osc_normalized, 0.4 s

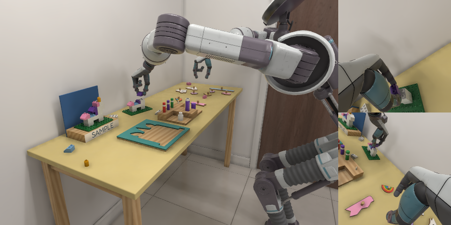R 637 -210 176, 0 1 -100, 94 33 0, 27, tips 21 25 154, 22 90 155, 9 55 93. L 892 120 113, 0 2 -100, -100 -2 0, 13, tips 21 -36 153, 23 -82 154, 9 -55 79. Base. Camera 91 1189 461, 46 -82 -34, -87 -49 -1

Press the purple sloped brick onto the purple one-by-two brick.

[0.000, 0.000, 0.000, 0.000, 0.000, 0.000, 0.55, 0.000, 0.000, 0.000, 0.000, 0.000, 0.000, 0.000, 0.000, 0.000, 0.034, 0.110, -0.091, 0.001, -0.002, -0.395, 1.00, 0.000, 0.000, 0.000, 0.000, 0.000, 0.000, 0.000, 0.000, 0.000, 0.000, 0.000, 0.000]
